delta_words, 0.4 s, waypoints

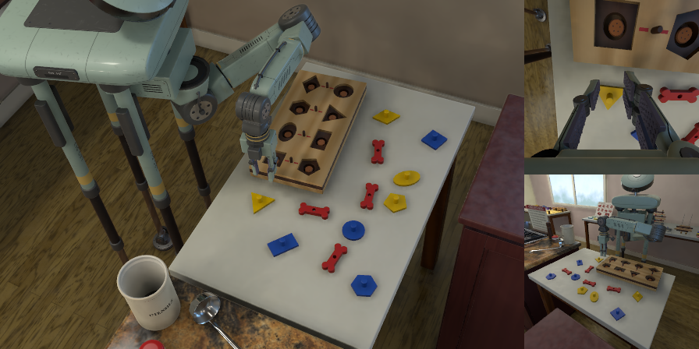R -143 1419 1161, 1 100 1, 96 0 -29, 34. Base. Camera 1501, -8 78 63, 99 10 0

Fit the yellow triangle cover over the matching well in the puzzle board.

R left 18 down 26 near 48 tipaway 0 B500500500
